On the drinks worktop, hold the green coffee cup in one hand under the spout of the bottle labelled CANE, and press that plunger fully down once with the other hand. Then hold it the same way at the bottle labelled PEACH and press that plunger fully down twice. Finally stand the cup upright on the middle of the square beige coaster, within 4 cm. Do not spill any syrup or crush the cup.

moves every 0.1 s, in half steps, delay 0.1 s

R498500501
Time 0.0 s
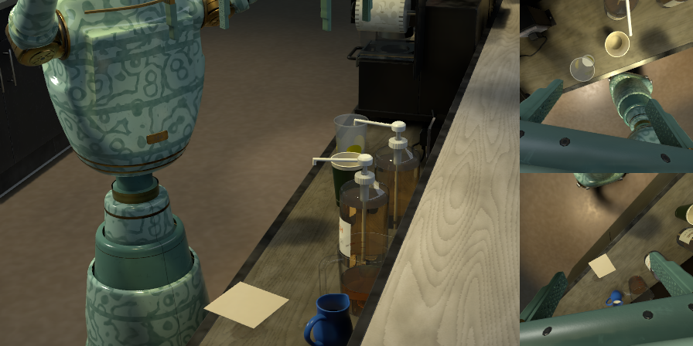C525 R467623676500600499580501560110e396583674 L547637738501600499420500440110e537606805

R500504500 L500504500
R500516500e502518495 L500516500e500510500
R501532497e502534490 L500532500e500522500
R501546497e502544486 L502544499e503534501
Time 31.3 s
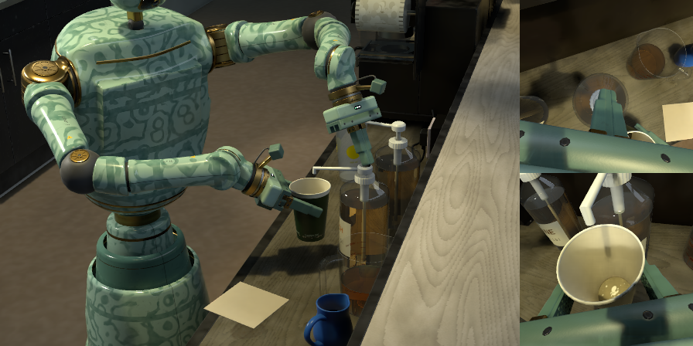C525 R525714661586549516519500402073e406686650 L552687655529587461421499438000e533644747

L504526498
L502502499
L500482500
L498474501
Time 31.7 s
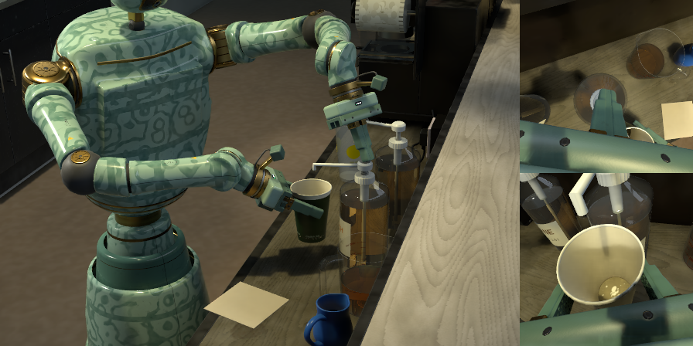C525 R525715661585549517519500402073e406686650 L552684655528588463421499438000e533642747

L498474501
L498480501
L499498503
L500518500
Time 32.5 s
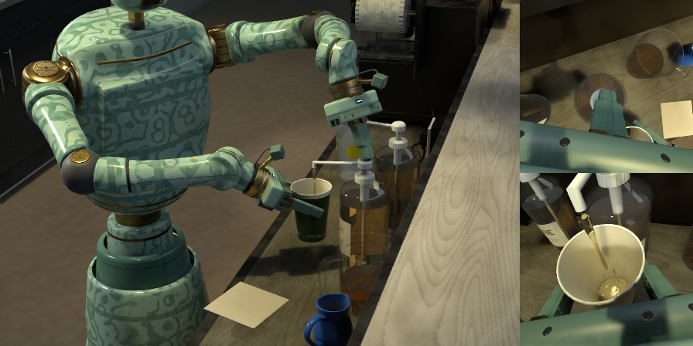C525 R525714661586549516519500402073e406686650 L552684655528588463421499438000e532642747

L504552498
L504552498
L505552498
L506550499
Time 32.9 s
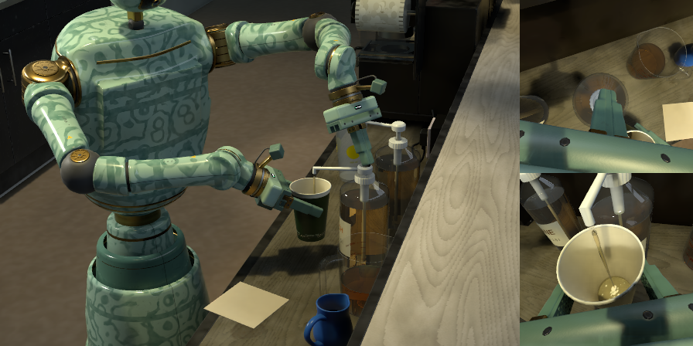C525 R525714661586549516519500402073e406686650 L552687655529588461421499438000e533644747

L506552499
hold
hold
hold
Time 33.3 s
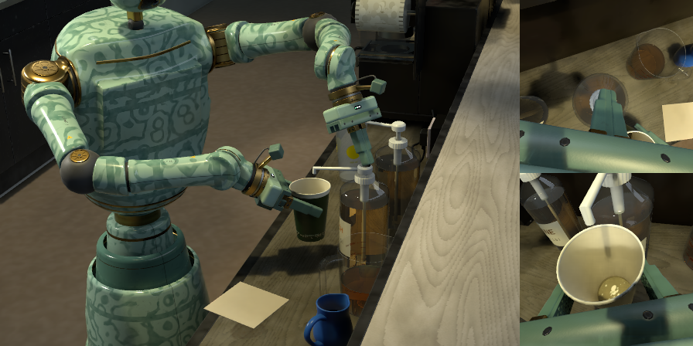C525 R525714661586549516519500402073e406686650 L552687655529587461421499438000e534644748

L505552498
hold
hold
hold
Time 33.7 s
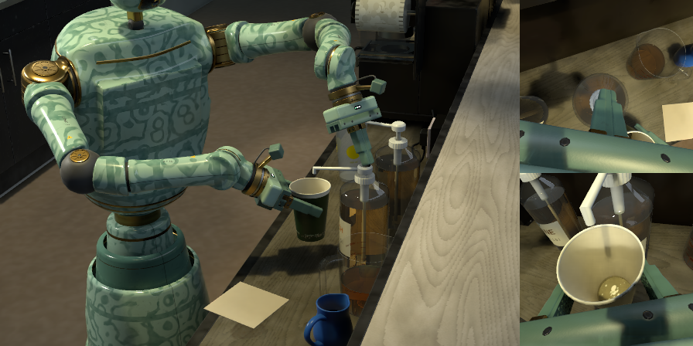C525 R525714661586549516519500402073e406686650 L552687655529587461421499438000e534645748

L506548499
L504526500
L503500501
L501474502
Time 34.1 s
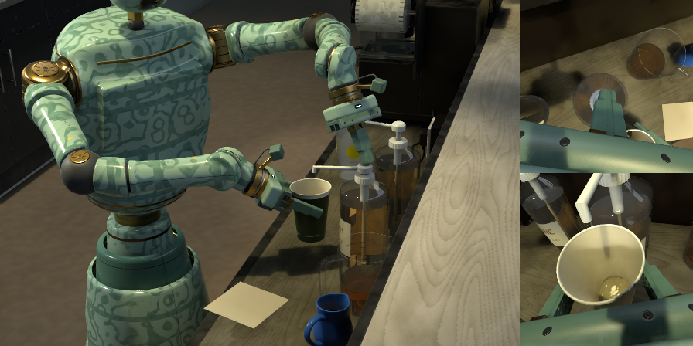C525 R525715661586549517519500402073e406686650 L552686655529588462422499438000e533644747

R499500498 L499458503
R487498486 L495444504e486466498
R474498472 L492432508
R456500450 L490434511
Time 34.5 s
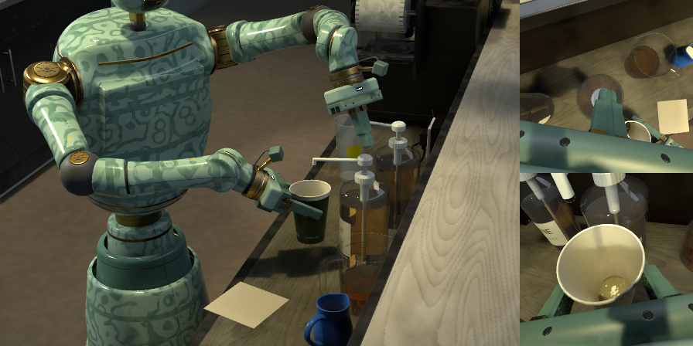C525 R523715658585549517519500402073e403686649 L552674656528589463421499438000e531637747

R444502433 L489440514
R440504424 L488442516
R441504426 L484444518
R440508424 L488456516
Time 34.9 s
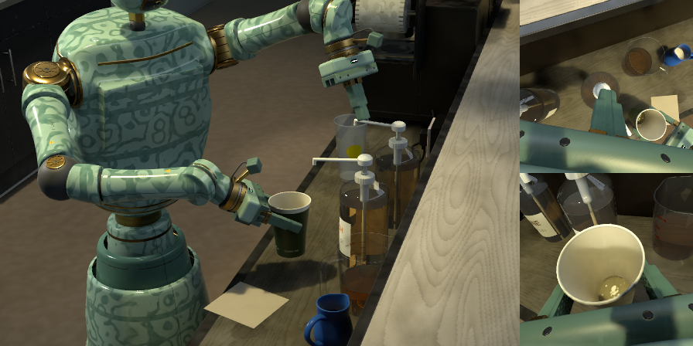C525 R512715644585549516519500402073e394687646 L549662659528589463421499438000e529632748

R440510424 L491472510
R442516425 L495490504
R443522427
R453526438499500498500 L501500502
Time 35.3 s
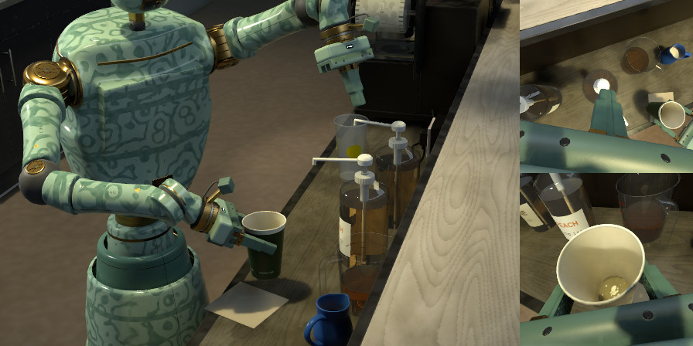C525 R498719625585549517519500402073e384689644 L547657661528589463421499438000e528629750

R462532449
R477530469
R486528482
R494520492
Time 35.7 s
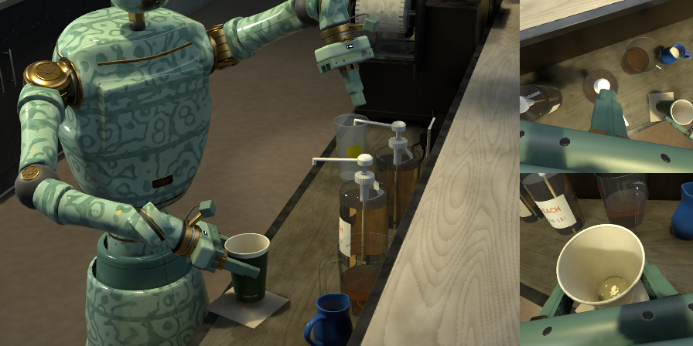C525 R492724617586549517519500402073e382691645 L548657661528589463421499438000e528629750

R497514497
R498508501 L498500501
hold
hold
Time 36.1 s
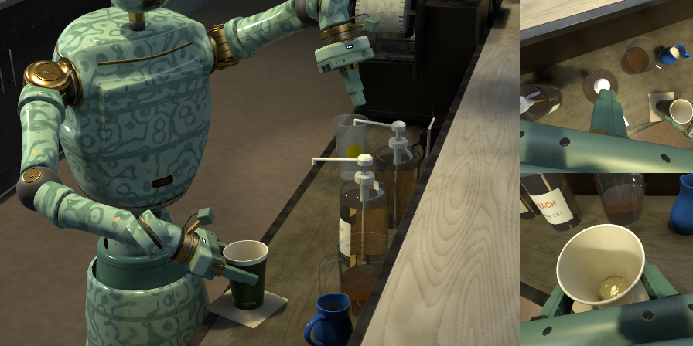C525 R491727616586549516519500402073e383693646 L548657661528589464421499438000e528629750

hold
R500500500500500500536
hold
hold
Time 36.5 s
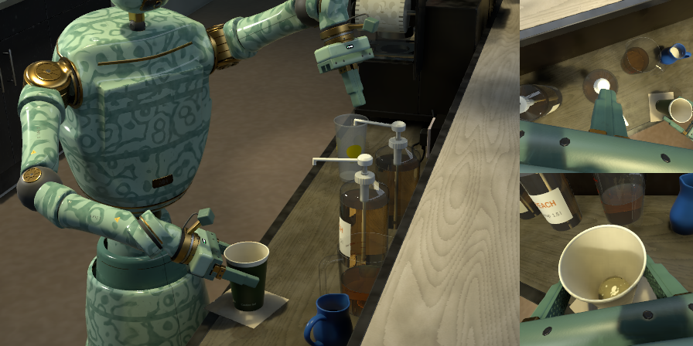C525 R491727616586549516519500402101e383693646 L548657661528589464421499438000e528629750

R499498503
R492494501
R479486496
R463476495
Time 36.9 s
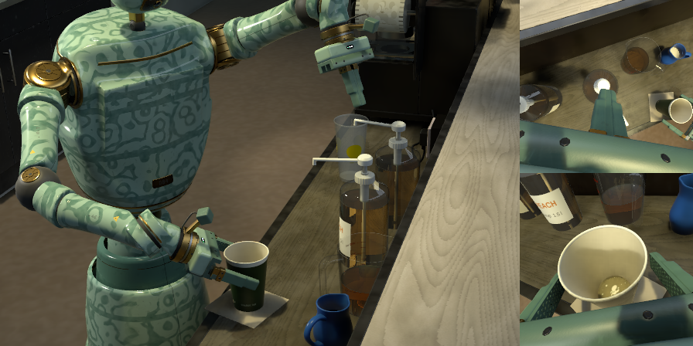C525 R489726616586549516519500402109e381692645 L548657661528589464421499438000e528629750

R448464492
R441456491
R441452491
R447456493
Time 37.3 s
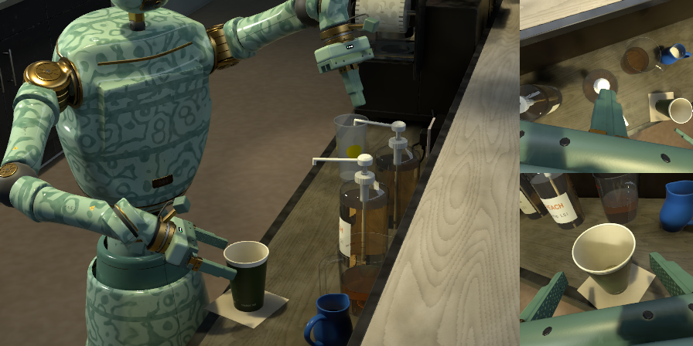C525 R479719614586549516518500402109e372689644 L548657661528589463421499438000e528629750

R456462494
R472474495
R488488499
hold
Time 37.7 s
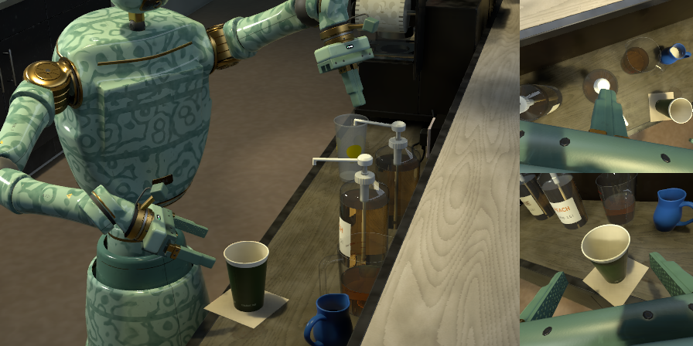C525 R471712612586549516519500402109e363685643 L548657661528589464421499438000e528629750

hold
hold
hold
hold
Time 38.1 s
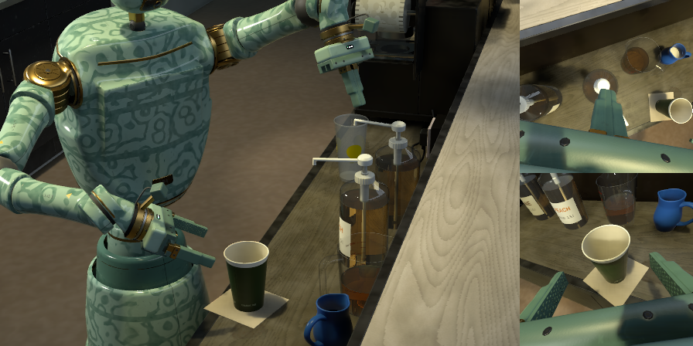C525 R471712612586549516519500402109e363685643 L548657661528589464421499438000e528629750

hold
hold
hold
hold
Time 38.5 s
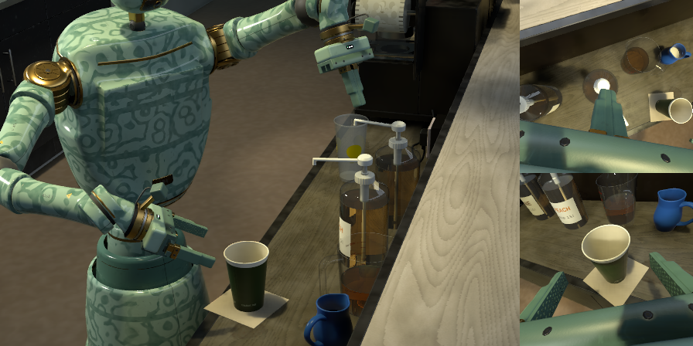C525 R471712612586549516519500402109e363685643 L548657661528589464421499438000e528629750

hold
hold
hold
hold
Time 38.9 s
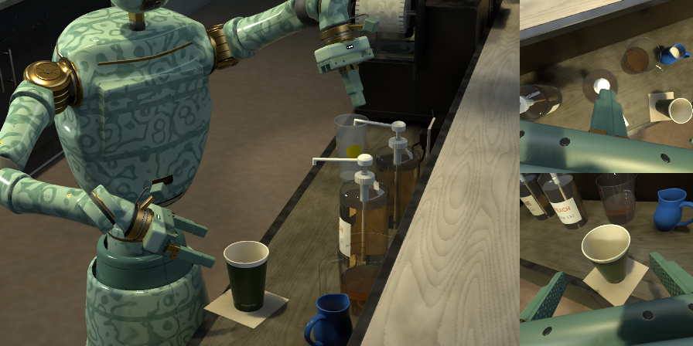C525 R471712613586549516519500402109e363685643 L548657661528589464421499438000e528629750

hold
hold
hold
hold
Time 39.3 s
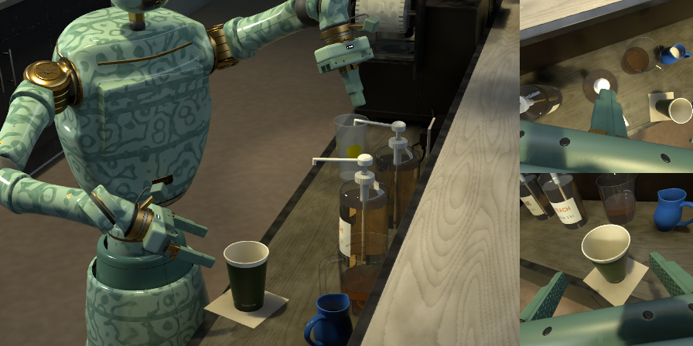C525 R471712613586549516519500402109e363685643 L548657661528589464421499438000e528629750

done
